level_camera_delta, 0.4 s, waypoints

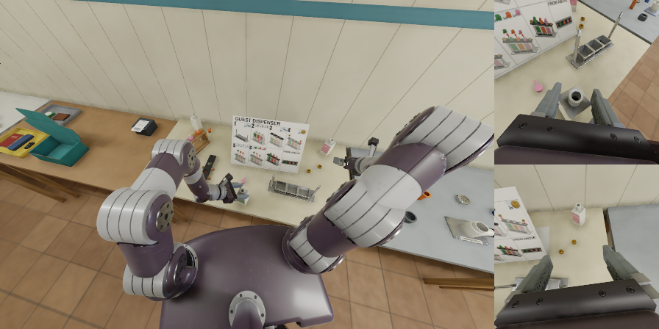R 447 593 426, 13 73 67, 99 -6 -13, 94. L -22 744 353, 72 61 33, 41 0 -91, 56. Base. Camera 1709, 0 82 57, 100 0 0

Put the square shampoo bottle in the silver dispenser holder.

R500500500 L500501500500501500445
